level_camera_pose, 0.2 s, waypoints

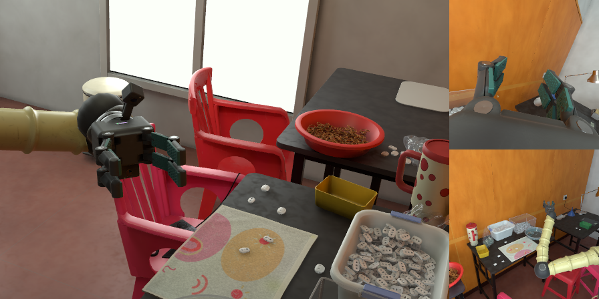R -72 377 664, 40 -13 -91, -91 2 -41, 73. Camera 764, 3 45 89, 100 -7 0
R482594416540487409409502459073

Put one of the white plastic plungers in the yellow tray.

R490603412534485407407508465073
